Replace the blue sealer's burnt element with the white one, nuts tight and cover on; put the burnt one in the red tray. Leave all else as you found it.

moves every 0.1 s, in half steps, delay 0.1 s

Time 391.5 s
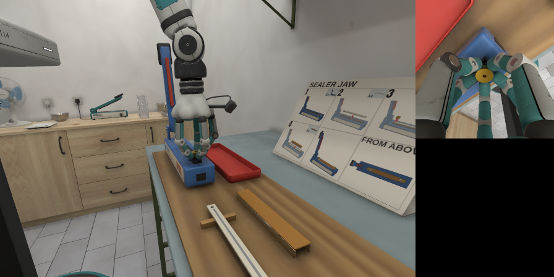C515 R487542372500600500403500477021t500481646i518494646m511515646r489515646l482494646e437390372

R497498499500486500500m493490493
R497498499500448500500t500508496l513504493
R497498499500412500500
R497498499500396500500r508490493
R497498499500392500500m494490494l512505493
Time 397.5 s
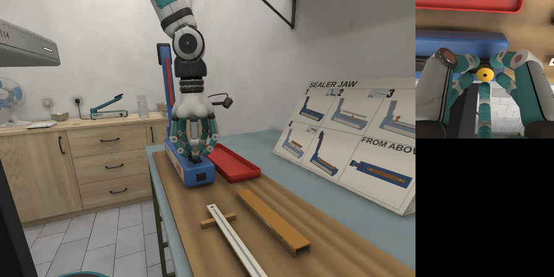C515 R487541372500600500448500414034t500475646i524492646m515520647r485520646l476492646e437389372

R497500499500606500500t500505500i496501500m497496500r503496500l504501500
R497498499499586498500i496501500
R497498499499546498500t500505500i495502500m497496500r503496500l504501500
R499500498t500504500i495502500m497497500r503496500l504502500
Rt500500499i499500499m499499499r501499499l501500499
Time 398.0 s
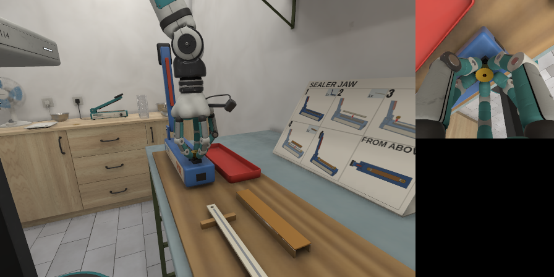C515 R487541372501600500403501477023t500480647i519494647m512516647r488516647l480493646e437389372

R497500499t500504498i495502497m497495497r504495497l505502497
Rt500507496i491503494m495491494r506492494l509503495
Ri491503495m495492495
R497498499500480500500t500506497
R497498499500438500500l507503496
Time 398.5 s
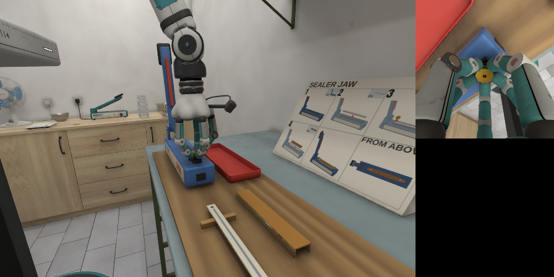C515 R487541372500600500403500476020t500482646i518494645m510514645r490514645l483494645e437389372

R499498498500406500500i492502496r504494496
R499498498500394500500t500507496i490502495m495492495r505493495l508503495
R497498499500394500500t500508496i488503494m493490494r506491494l510504495
R497498499500394500500t500509495i488503493m493490493r507490493l511504494
R497496499500392500500
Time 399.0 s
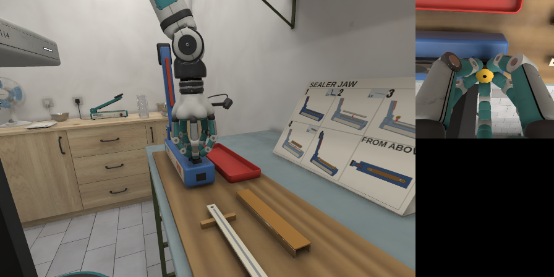C515 R487542372500600500456500410019t500482646i517494645m510514645r490514645l483494645e437390372

R497496499500392500500r507490494
R497498499500394500500
R497498499500394500500
R497496499500394500500
R497496499500392500500
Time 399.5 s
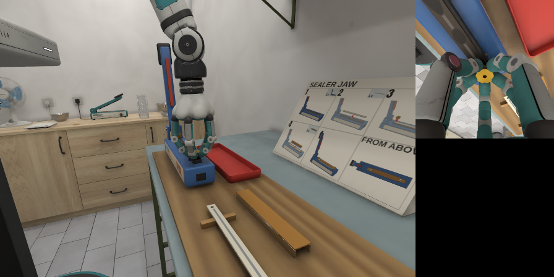C515 R487542372500600500551500414019t500482645i517495645m510514645r490514645l483494645e437390372

R497498499500392500500
R497498499500394500500m494489494l510505495
R497496499500394500500
R497498499500392500500
R497498499500392500500
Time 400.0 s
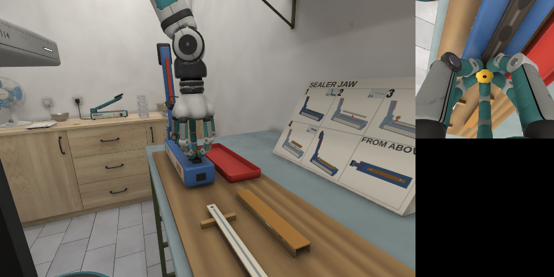C515 R487541372500600500600500496019t500482645i517495645m510515646r490515645l483494645e437390372

R497498499500394500500
R497498499500394500500
R497498499500394500500
R497498499500392500500
R497498499500392500500
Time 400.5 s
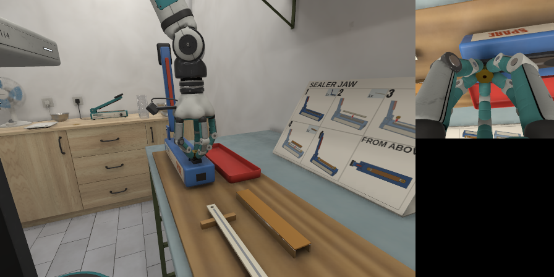C515 R487541372500600500566500575019t500482645i517495645m510514645r490515645l483494645e437390372

R497498499499394498500
R497498499499394498500
R497498499500394500500
R497498499500392500500
R497498499500392500500
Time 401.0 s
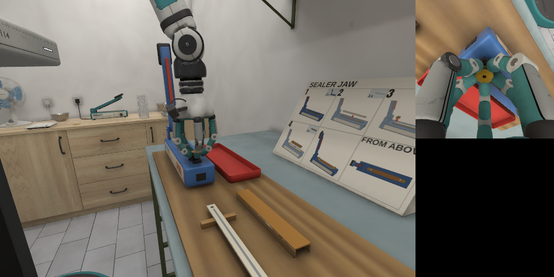C515 R487541372500600500464500593019t500482645i517495645m510514645r490514645l483494645e437389372

R497498499500394500500i489502495m495489493r507489493l511505493
R497498499500394500500
R497498499500400500500t500506497i492502496m496492495r505492495l508504495
R499496498500436500500t500502499i497501499m498497499r502497499l503501499
R499494498500484500500t500500499i500501499m500501500r500501500l500500501
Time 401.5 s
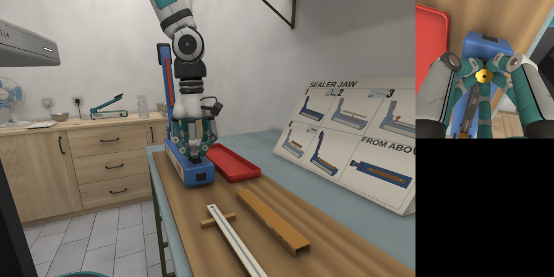C515 R487541372500600500403500526019t500482646i517494645m511514645r490514645l483494645e437389372

R499494498500540500500t500500499i500500499m500501500r499501500l499500500
R499496498500584500500t500500499i501500500m500501500
R499498498500604500500t500499500i501500500m500501500r499500500l499500500
R497498499500608500500t500497500i503499500m501503500r498502500l497499500
R497498499500608500500r498503500
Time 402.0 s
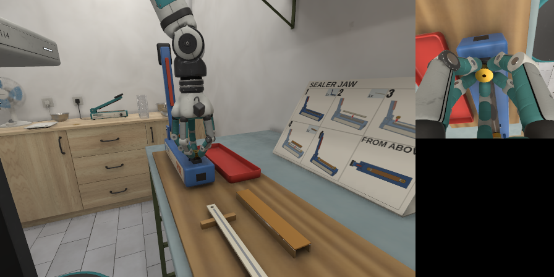C515 R487541372500600500433500574023t500480645i519494645m511516646r488516646l480494646e437389372

R500498500500606500500
R500498500500606500500m502502500r498502500
R499498498500606500500t500498501i502500501l498499501
R497498499500606500500m502502501r499502501
R497498499500608500500i502499501
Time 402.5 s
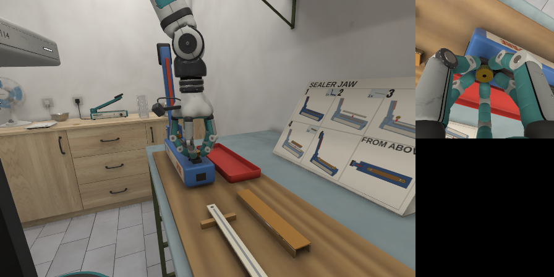C515 R487541372500600500525500597031t500476646i522493646m513519646r486519646l478493646e437389372

R499498498500608500500i502499501
R499498498500606500500m501501500
R499498498500606500500l499500500
R497498499500606500500
R497500499500606500500t500499500
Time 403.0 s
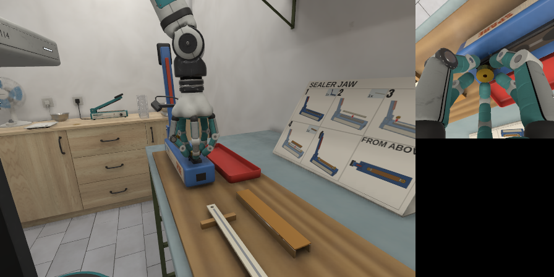C515 R487541372500600500591500541033t500476646i524492647m514520646r486520647l477492647e437389372

R500500500500608500500
R500498500500608500500
R499498498500606500500
R497498499500606500500
R497498499500606500500
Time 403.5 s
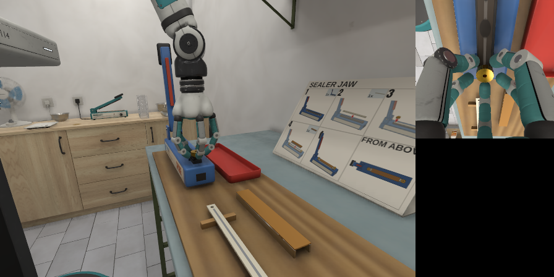C515 R487541372499600500579500438034t500475646i524492647m515521646r486520647l476492647e437389372

R497498499500606500500
R499498498499606498500
R499498498499608498500
R497498499502608499500
R497498499502606499500
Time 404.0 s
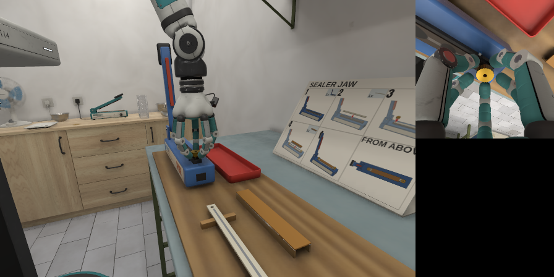C515 R487541372500600500491500400034t500475646i524492647m515521646r486520647l476492647e437389372

R499498498500606500500
R499498498500606500500i499500500r500499500l501500500
R499498498500606500500t500503500i496501500m498497500r502496500l504501500
R497498499500606500500t500504500i495502500m498496500r503496500l505501500
R497500499500580500500t500504500i495502500m497496500r503496500l505502500
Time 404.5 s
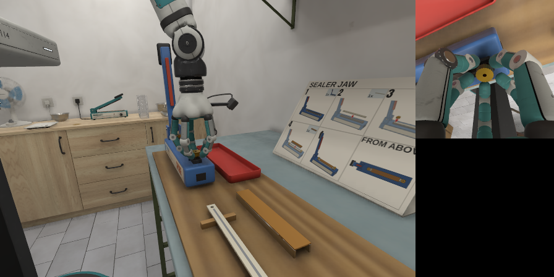C515 R487541372500600500412500453031t500476646i522492647m514520646r486519647l478493647e437389372

R499500498500538500500t500504500i495502500m497496500r503496500l505502500
R499500498t500504500m497496500
Rt500500499i498501499m499499499r501499499l502500499
Rt500503498i493502496m497496497r504494496l507502496
Rt500507496i488504493m494492494r507490493l512504493
Rt500506497i489503494m495493495r506491494l511503494
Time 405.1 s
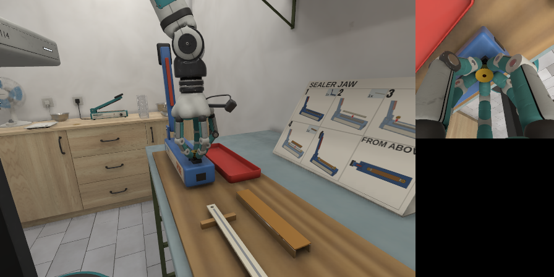C515 R487541372500600500403500477022t500480646i518494647m511515646r489515647l482494647e437389371

Rr506492495
R497498499500490500500
R499498498500452500500m496494497l510504495
R500498500500412500500
R498498501500396500500
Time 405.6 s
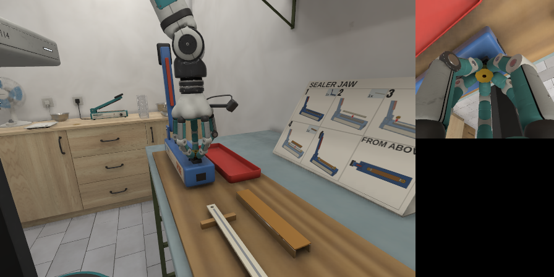C515 R487541372500600500411500455020t500481645i517495646m510514645r490514646l483494646e437389372

R497498499500394500500t500507497i487503493m494491495r507490494l512505493
R497498499500394500500t500508496i485504492m493490493r507488493l514505492
R497498499500392500500
R497498499502392499500
R497498499502394499500i485503492
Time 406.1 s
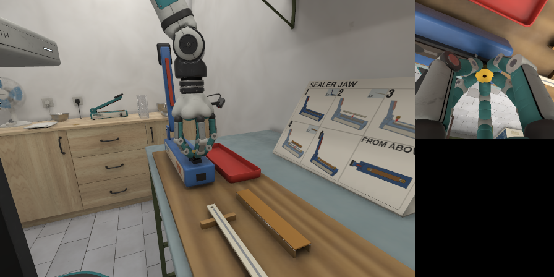C515 R487541372500600500489500401019t500482645i517495646m510514645r490514646l483494646e437390372

R497498499500394500500l513506492
R498498501500392500500
R497498499500392500500
R497498499500394500500
R497498499500394500500
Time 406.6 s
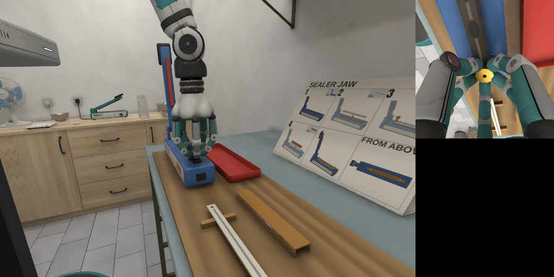C515 R487541372500600500571500429019t500482645i517495646m510514645r490514646l483495646e437389372

R497498499500394500500
R497498499500394500500
R496498500500392500500
R497498499500392500500
R497498499500394500500
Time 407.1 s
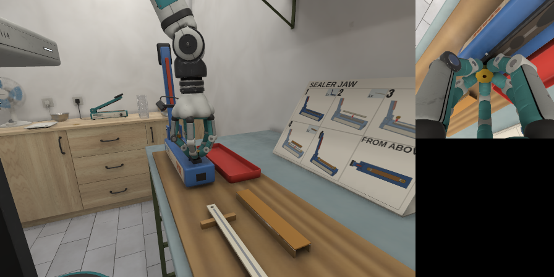C515 R487541372500600500595500530019t500482645i517495646m510514645r490514646l483495646e437389372

R497498499500394500500
R497498499500394500500
R496498498500392500500
R496498498500392500500
R497498499500394500500
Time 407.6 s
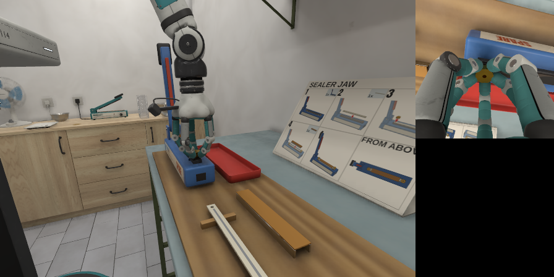C515 R487541372500600500527500596019t500482645i517495646m510514645r490514646l483495646e437389372

R497498499499394498500
R497498499499392498500i485502492m495490494r508489492
R499498498500392500500
R499498498500394500500
R499498498500394500500
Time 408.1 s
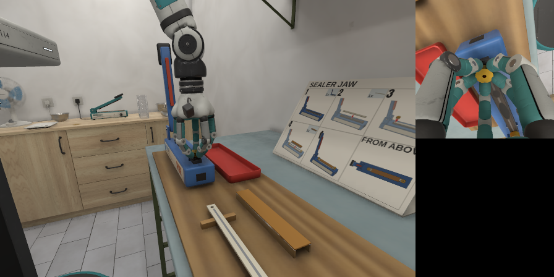C515 R487541372500600500434500576019t500482645i517495646m510514645r490514646l483495646e437389372

R499498498500394500500t500507496i487502492m494492495r507490493l512505493
R499496498500424500500t500503498i494501497m497496498r503495497l506502497
Rt500499500i500501500m500501500r499500500l499500500
R499496498500524500500i501500500
R499496498500572500500m501500500r500501500
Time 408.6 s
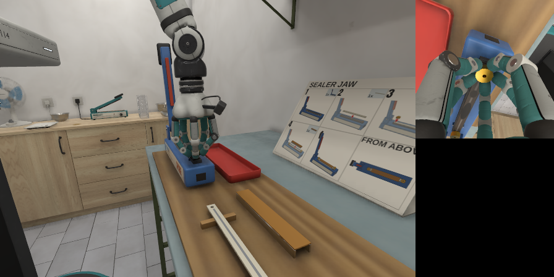C515 R487541372500600500403500524021t500480645i518495646m511515645r489515646l482494646e437389372

R499496498500596500500t500499500i501499500m501500500l500500499
R497498499500604500500t500498500i502499500m501501500r499501500l499499500
R497498499500604500500t500497500i503499500m501503500r498502500l498498500
R499498498500604500500t500498500r498502500l497498500
R499498498499604498500t500500499m501502500l498499500
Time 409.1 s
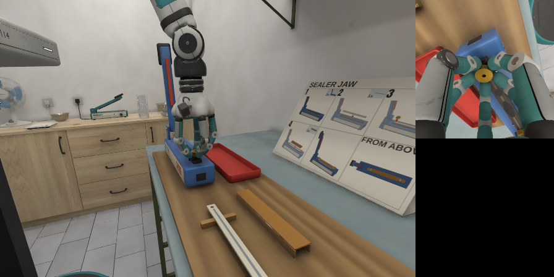C515 R486541372500600500458500591026t500478645i520493646m512516645r488517646l480493646e437389372

R499498498499602498500t500499500i503499500m501501500r498502500l498499500
R498498501500602500500t500499501m501502501r498502500l498500500
R497498499500604500500t500498501
R497498499500604500500t500498501m501502501l499500500
R499498498502604499500
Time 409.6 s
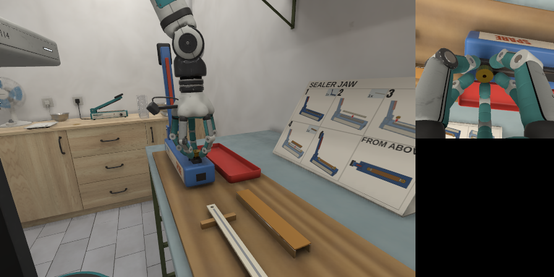C515 R487541372500600499551501586031t500476646i524492646m514519646r486520646l477493646e437389372

R499498498502604499500m501501500
R499498498500606500500
R497498499500608500500
R498500501500608500500
R499500498500608500500
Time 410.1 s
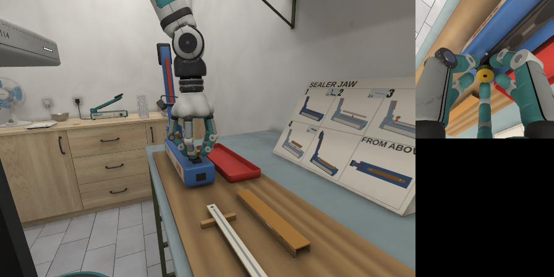C515 R487541372500600500600500505033t500475646i524492646m515520646r486520646l477493646e437389372

R499498498500608500500
R499498498502608499500
R497498499502608499500
R497498499500598500500t500501500i499500500m499499500r500499500l501500500
R499500498500560500500t500504500i496501500m497497500r502497500l504501500
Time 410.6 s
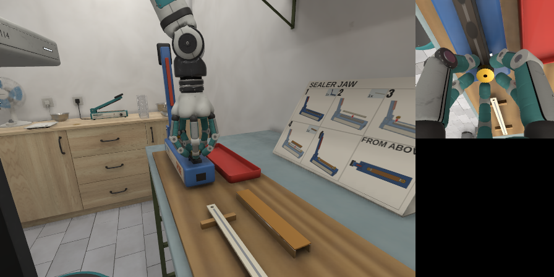C515 R486541372500600500559500419033t500475646i524492646m515520646r486520646l477493646e437389372

hold
Rt500504500i496501500m497496500r502497500l504501500
R497498499500500500500t500504500i496502500m498496500r503497500l504501500
Rt500504500i496502500m498497500r502497500l504501500
Rt500501500i497501499m498497499r501498499l502501499
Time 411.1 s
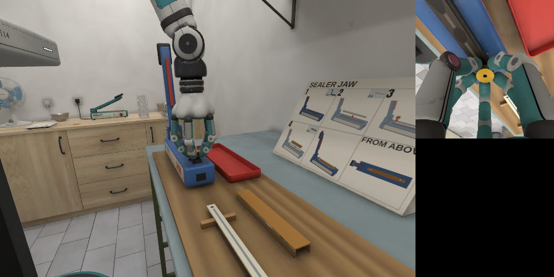C515 R487541372500600500544500410023t500481646i519494647m511516647r488516646l481494646e437389372

R497498499500490500500t500504497i493502496m496494495r503495496l506502496
R499500498500452500500t500506496i490503494m494491494r505493495l509503494
R497498499500416500500i491503495
R497496499500400500500m495491495
R497498499500396500500t500507497i489503494m494489494r507492495l510503495
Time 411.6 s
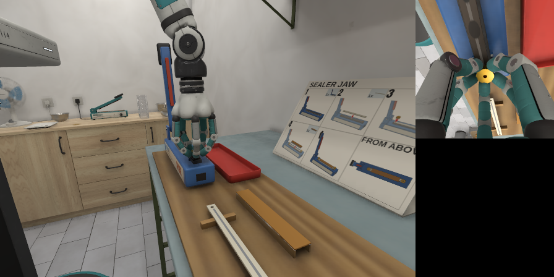C515 R487541372500600500577500436020t500482645i518495646m510516646r489514645l483495645e437389372

R497498499500396500500t500508496i487503493m493487493r508491494l512504494
R497496499500396500500
R497496499500396500500
R497498499500396500500i488504493
R497498499500396500500l512503493
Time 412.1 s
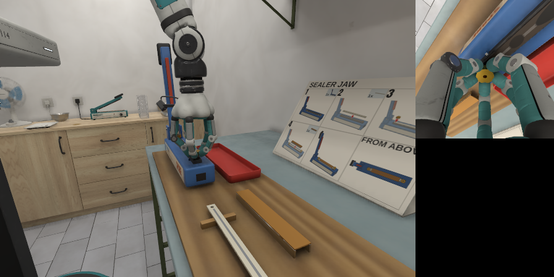C515 R487541372500600500596500527019t500482645i517494646m510515646r490514645l483495645e437389372

R497498499500396500500
R497498499500396500500
R497498499500396500500
R497498499500396500500
R497498499500396500500
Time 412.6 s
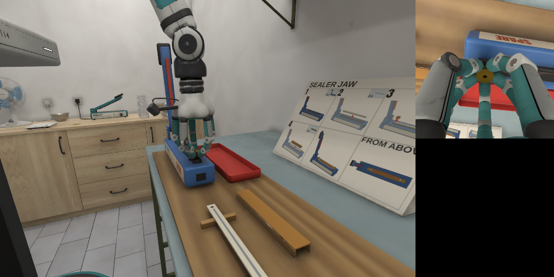C515 R487541372500600500533500594019t500482645i517494645m510515646r490514645l483495645e437389372

R497498499500396500500
R497498499500396500500
R497498499500396500500r507492495
R497498499500396500500
R497498499500404500500
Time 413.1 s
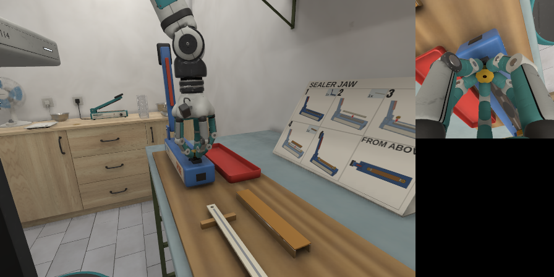C515 R487541372500600500441500581019t500482645i517494645m510515646r490514645l483495645e437389372

R497496499500428500500
R499496498500450500500
R499494498500462500500
R499494498502466499500i488505493m494488492l512502494
R497494499501468497500i489505494m495488493r506493495l511501494
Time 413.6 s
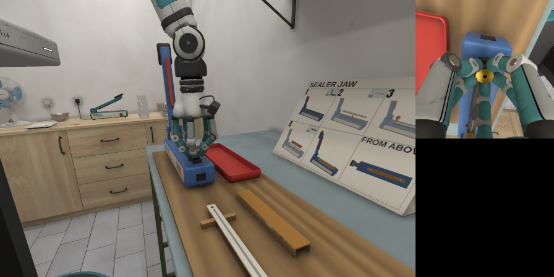C515 R487541372499600500407500537019t500482645i517494645m510515646r490514645l483495645e437389372

R499494498499474498500t500506496i491504494m495490493r505494496l510501495
R499496498500486500500t500505497i492504495m496491495r504496497l508501496
hold
Ri492504496m496492496r504497498
hold
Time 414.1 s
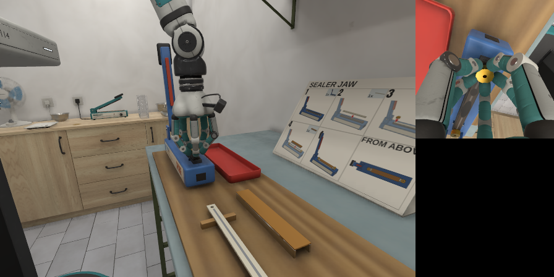C515 R487540372500600500402500522020t500482645i517494645m511514645r490514645l483494645e436389372

hold
hold
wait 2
R500490496
R500480493m496491495r503495497
R506472487500506500500
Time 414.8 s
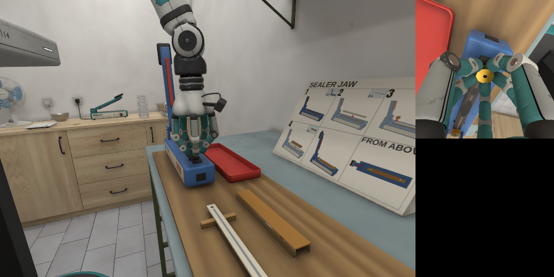C515 R487539372500600500402500522020t500482645i518494646m511515646r490515645l483494645e436388371

R513472483500516500500
R533478481500540500500
R550486479500566500500
R562496479500586500500
R569500480500598500500t500507497i490504494m495489494r505494497l510502495
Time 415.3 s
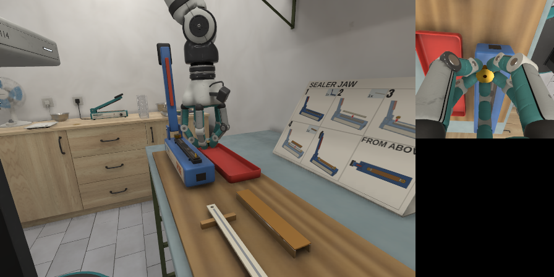C515 R496534367500600500417500556020t500482645i518494646m511515646r490514645l483494645e436387369

R569502480500602500500t500508496i488505493m494488493r506493496l511503494
R570502481500602500500i487505493l512503494
R570504481500602500500t500508496i488505493m493488492r506492495
R570504481499602498500
R569504480499602498500
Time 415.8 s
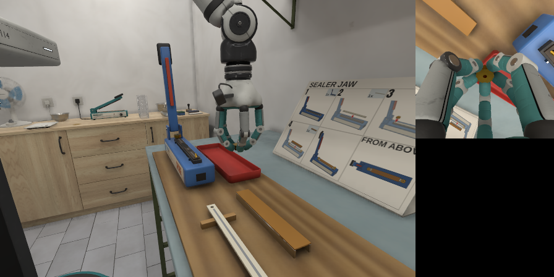C515 R513535363500600500487500599019t500482645i517494645m511514646r490514645l484494645e442400367

R566510482499602498500
R550532486500600500500
R532558490500598500500
R516578495501592497500
R503586498501582497500
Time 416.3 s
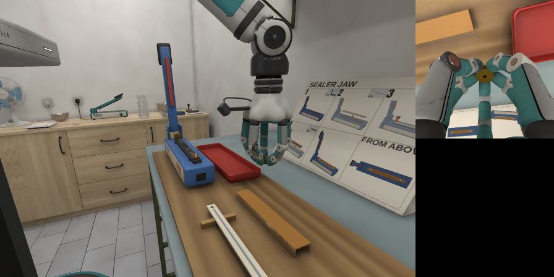C515 R529545358499600500578501563019t500482645i517494645m510514645r490514645l483494645e447419365

R497570499499556498500
R497548499499532498500
R498524501499514498500
R498514501t500505497i493504496m496492496r503496497l508501496
Rt500502499i497501499m499497499r501499499l503501499
